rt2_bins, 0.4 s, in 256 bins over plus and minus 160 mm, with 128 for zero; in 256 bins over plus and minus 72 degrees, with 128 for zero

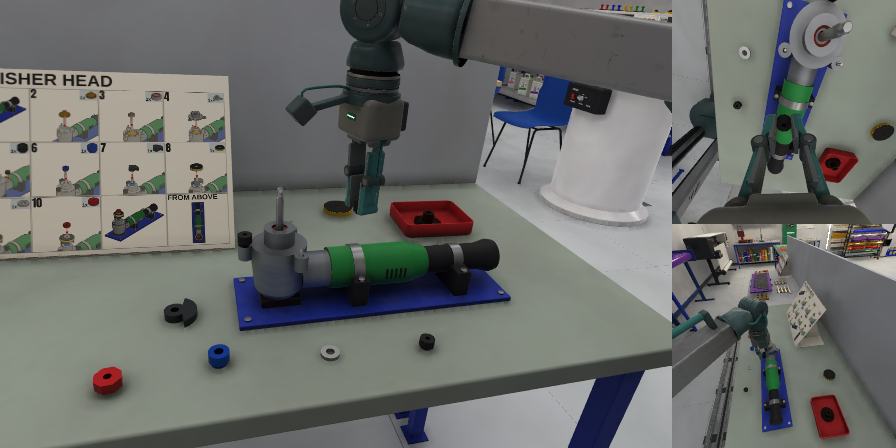R 658 -540 167, 0 1 -100, 27 -96 -1, 18. Base. Camera 846 -4 403, -25 -86 -44, -97 25 7

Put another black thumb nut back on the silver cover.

0 173 94 118 128 128 166 217 128 128 128
